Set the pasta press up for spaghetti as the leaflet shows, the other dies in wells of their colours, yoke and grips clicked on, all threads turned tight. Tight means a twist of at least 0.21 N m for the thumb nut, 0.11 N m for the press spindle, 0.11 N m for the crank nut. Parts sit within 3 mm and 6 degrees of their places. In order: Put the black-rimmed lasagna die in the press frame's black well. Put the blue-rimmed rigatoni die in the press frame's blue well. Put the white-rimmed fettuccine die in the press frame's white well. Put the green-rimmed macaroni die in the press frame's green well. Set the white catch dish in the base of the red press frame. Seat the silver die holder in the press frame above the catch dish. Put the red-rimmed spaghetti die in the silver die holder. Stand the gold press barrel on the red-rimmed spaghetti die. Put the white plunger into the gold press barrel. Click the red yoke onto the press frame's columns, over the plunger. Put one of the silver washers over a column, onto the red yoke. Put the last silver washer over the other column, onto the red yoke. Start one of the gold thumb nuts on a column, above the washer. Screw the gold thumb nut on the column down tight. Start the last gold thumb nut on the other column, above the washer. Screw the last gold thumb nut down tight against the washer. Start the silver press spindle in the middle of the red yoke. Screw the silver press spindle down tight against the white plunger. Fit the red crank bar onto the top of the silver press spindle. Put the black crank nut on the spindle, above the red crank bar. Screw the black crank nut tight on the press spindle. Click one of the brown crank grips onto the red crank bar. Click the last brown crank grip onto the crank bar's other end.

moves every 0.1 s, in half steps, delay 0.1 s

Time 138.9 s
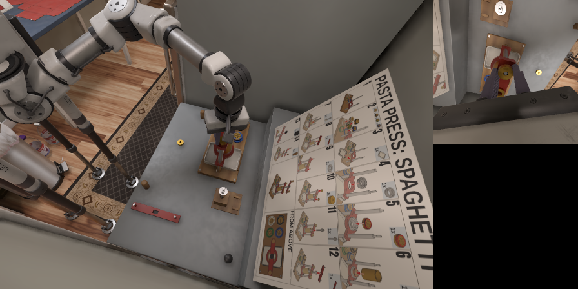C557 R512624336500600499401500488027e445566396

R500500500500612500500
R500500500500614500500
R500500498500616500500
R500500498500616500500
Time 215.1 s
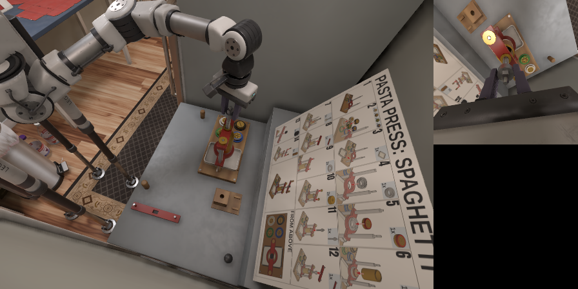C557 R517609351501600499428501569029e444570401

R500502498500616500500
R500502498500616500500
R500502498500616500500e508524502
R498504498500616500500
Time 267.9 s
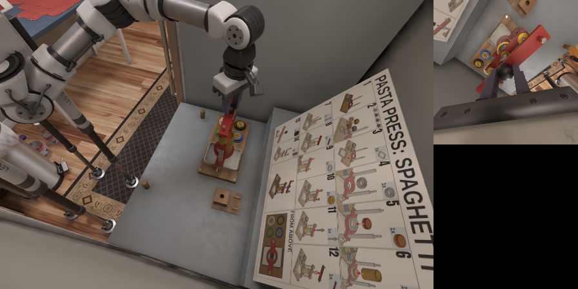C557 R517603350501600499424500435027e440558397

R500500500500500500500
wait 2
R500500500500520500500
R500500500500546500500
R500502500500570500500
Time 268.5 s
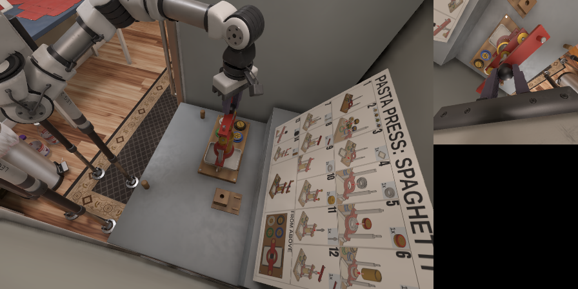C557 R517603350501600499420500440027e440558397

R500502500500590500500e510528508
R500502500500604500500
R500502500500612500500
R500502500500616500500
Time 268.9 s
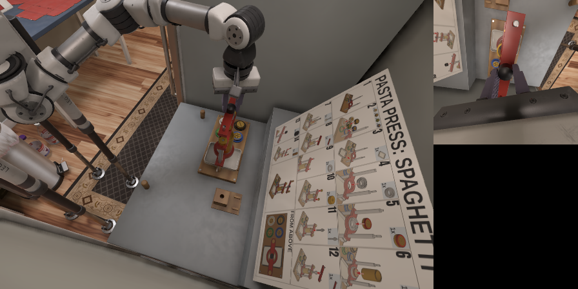C557 R517603350501600499400501499027e442563398

R500502498500616500500
R500502498500614500500
R500502498500614500500
R498502500500616500500
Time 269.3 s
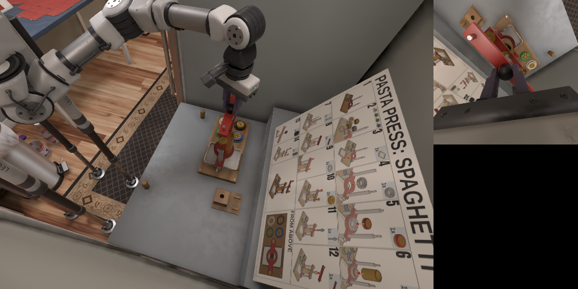C557 R517603351501600499435501576027e444567399

R498502500500616500500
R498502498500616500500
R498502498500616500500
R498502498500616500500
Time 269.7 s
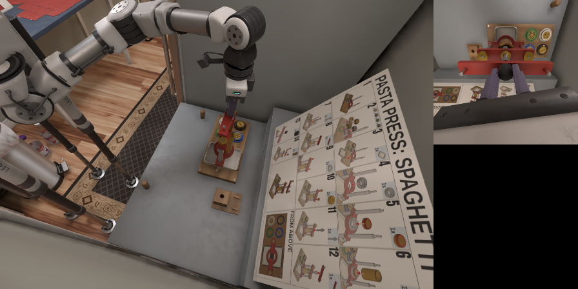C557 R517603351501600499516501599027e445571400

R498502500500616500500
R500502500500616498500e498498504
R500502500500614498500
R500502500500614500500
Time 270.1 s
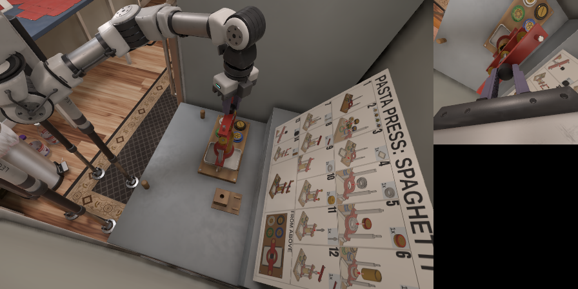C557 R517603350501600499586500551027e446573400

R500502500500616500500e502506500
R500502500500616498500e496492502
R500502500500616498500
R500502500500616498500
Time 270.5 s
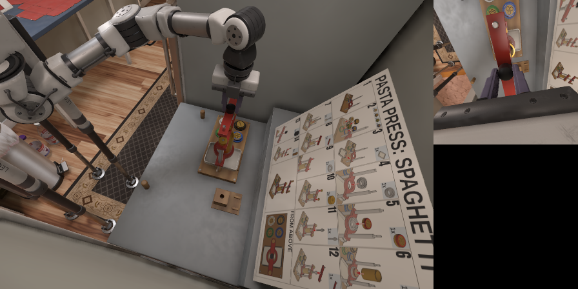C557 R517603350501600499595499468027e446573400

R500502500500616498500e500500502
R500502500500616500500e494490502
R500502500500612500500
R502502500498602500500
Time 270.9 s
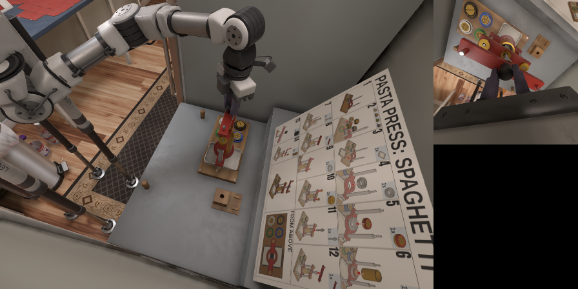C557 R517603351501600499536499407027e446573400

R502502498498590500510
R500502498498568498500
R500502498498542500500
R500502498498502500500
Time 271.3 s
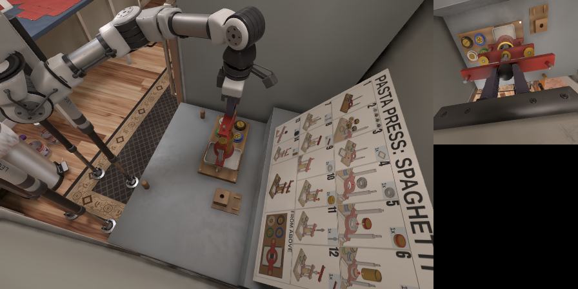C557 R517603351501600499471500404027e446575400

R500502498500464500500
R500500500500432500500
R502498500498410500500
R502500502498396500500
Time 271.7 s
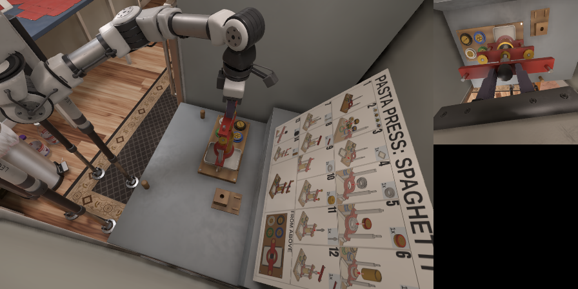C557 R517604350501600499491499400037e446574400

R500500500500388500500
R500500500500386500500
R500500500500386500500
R500500502500386500500
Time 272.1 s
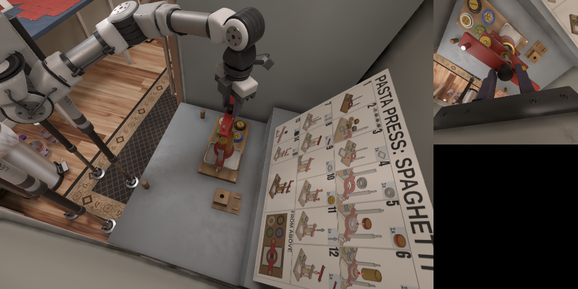C557 R517604350501600499567498425037e445571400

R500498502500386500500e488474498
R498498500498386500500
R500498500498386500500
R500500500500386500500
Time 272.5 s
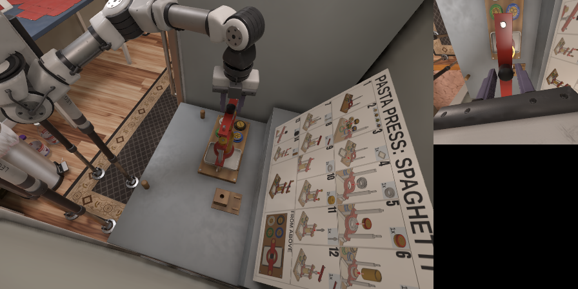C557 R517604350501600499600499502037e443566400

R500500500500388500500
R500500500500398500500e498496500
R500500502500410500479
R500502500498434500500
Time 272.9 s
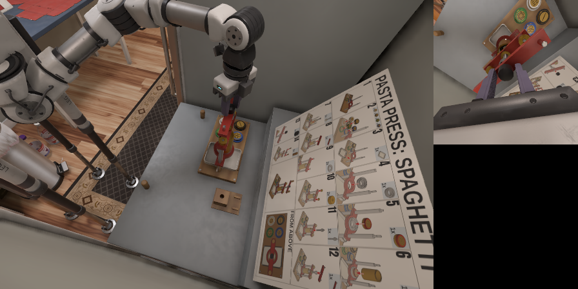C557 R517604350501600499567500575037e442563399

R500500500500456500500
R500500500500478500500
hold
R500500500
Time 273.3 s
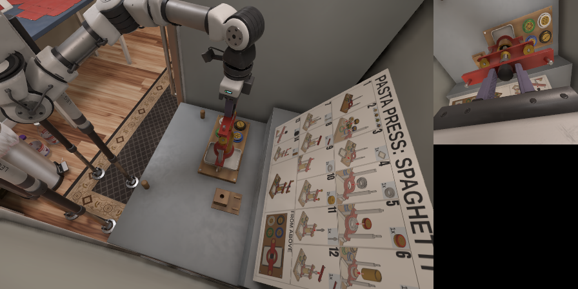C557 R517604350501600499536501593037e441562399

hold
hold
hold
R500500500500520500500
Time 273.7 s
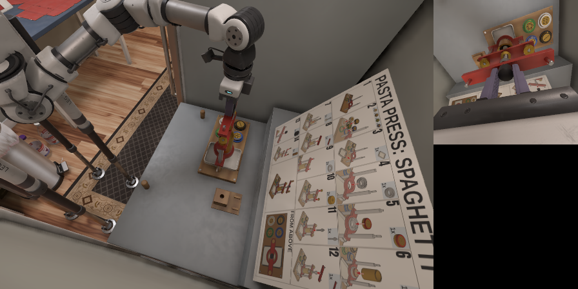C557 R517604350501600499536501593027e441562399

R500500500500544500500
R500500500500568500500
R500500500500588500500
R500500500500602500500
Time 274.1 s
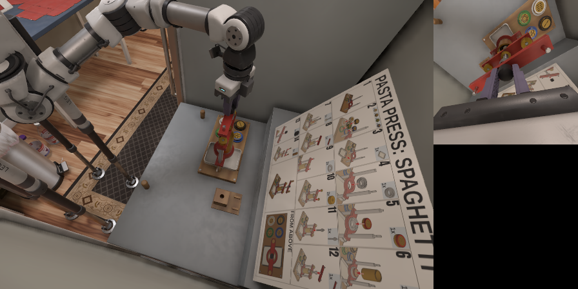C557 R517604350501600499568500573027e442564399

R500500500500606500500
R500500500500588500500
R500500500500568500500
R500500498500558500500
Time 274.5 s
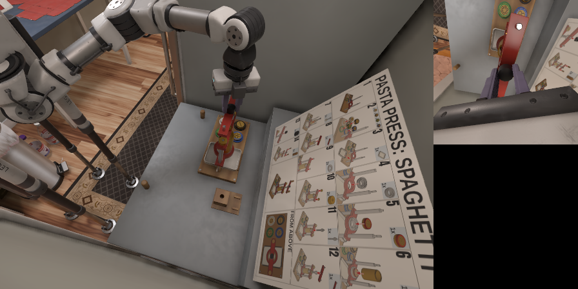C557 R517604351501600499599500512027e444568400

R500500500500482500500
hold
hold
hold
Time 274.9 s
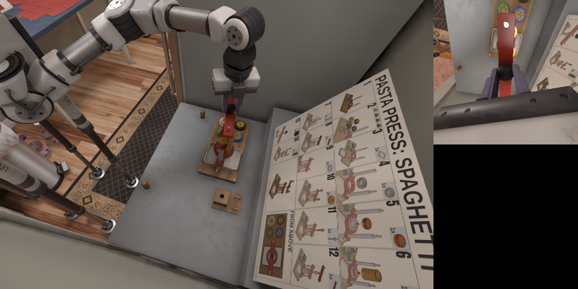C557 R517604351501600499599499514027e444568400

hold
R500500500500508500500
R500500500500516500500
R500500500500520500500
R500500500500520500500
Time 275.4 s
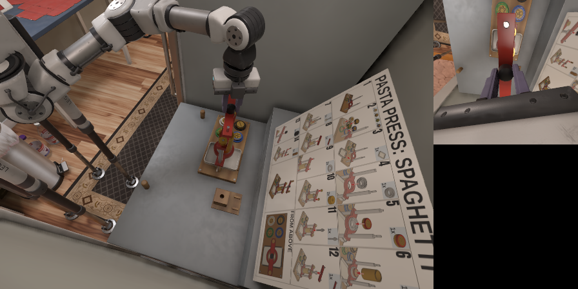C557 R517604351501600499600499509027e444569400

R500500500500518500500
R500500500500516500500
hold
hold
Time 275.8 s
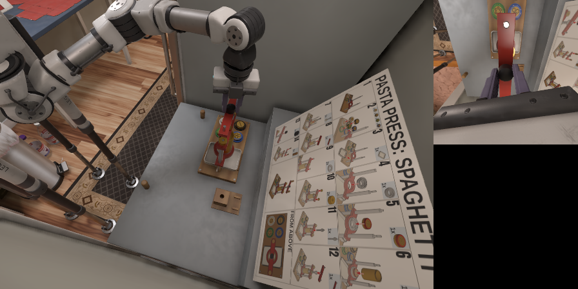C557 R517604351501600499600499496027e444569400

R500500500500502500510
hold
hold
hold
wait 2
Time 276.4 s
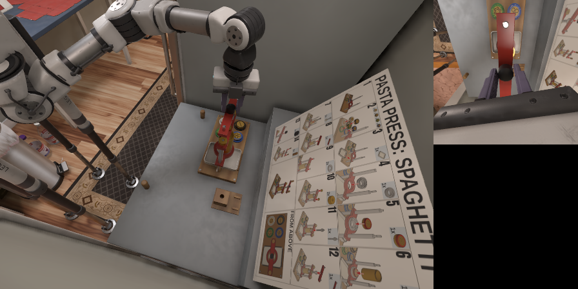C557 R517604351501600499600499495036e444569400

R500496500
R500480500
R498462502
R494462516
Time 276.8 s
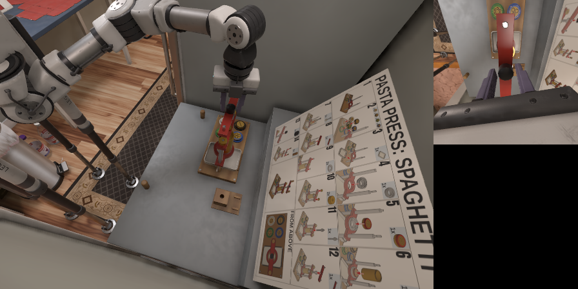C557 R517602351500600499600499494037e444569399

R488474538
R477494568500498500500
R467510592
R463526602500498500500
